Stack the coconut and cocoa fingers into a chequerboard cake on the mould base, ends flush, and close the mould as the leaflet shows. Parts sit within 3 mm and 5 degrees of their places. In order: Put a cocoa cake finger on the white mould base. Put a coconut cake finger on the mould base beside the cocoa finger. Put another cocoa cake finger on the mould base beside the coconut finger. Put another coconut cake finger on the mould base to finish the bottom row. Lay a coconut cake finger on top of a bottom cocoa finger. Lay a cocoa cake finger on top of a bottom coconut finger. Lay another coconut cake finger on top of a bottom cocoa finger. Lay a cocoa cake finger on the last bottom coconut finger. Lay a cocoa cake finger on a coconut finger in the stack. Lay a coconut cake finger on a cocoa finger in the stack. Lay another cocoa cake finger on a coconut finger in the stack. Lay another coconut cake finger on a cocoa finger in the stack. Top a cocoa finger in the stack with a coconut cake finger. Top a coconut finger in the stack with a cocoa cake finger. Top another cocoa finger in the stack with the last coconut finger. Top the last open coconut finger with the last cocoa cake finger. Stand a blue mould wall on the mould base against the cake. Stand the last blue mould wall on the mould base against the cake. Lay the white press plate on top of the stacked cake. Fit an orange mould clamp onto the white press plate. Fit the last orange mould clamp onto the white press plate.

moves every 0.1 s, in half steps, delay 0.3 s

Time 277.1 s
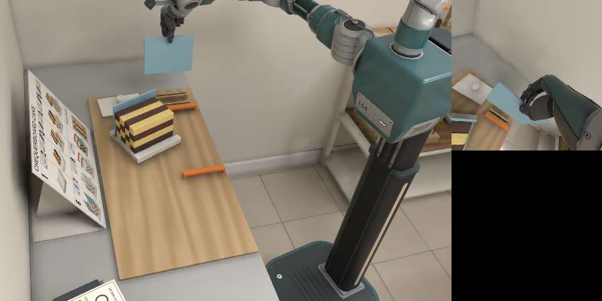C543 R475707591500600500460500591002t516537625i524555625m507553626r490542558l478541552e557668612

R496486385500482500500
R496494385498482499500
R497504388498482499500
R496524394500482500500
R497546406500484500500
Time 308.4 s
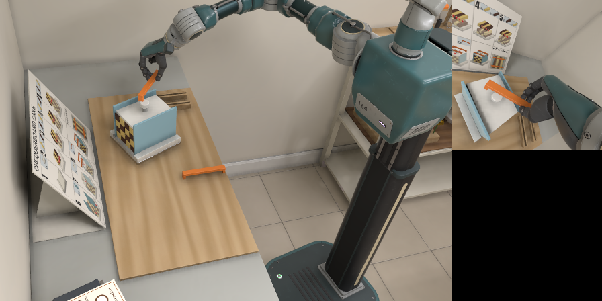C543 R465726563501600499404501527011t515534625i524560626m506560625r490542557l478541551e553670609

R476508476498460499500e481500488
R474508476500460500500e479498485
R475508474499460502500
R476510476500460500500
R476508476500460500500
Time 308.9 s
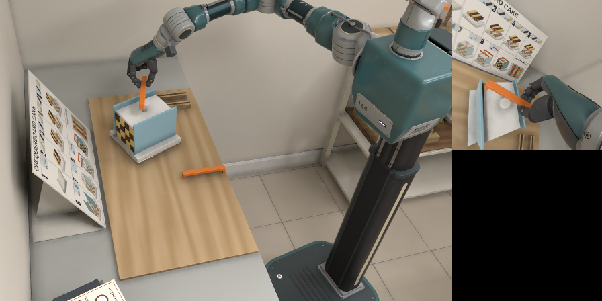C543 R458729558502600499400502492011t515534625i524560626m506560625r490542557l478541551e550671607

R476508476500460500500
R476508476499460502500
R478508477499460502500e466506469
R480508478500464500500
R486510484500474500500
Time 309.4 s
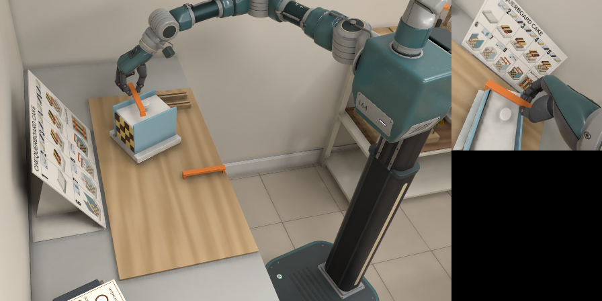C543 R451731552502600500409502458011t515534625i524560626m506560625r490542557l478541551e544673601

R492516489500482500500
R499512497
hold
hold
R504496497
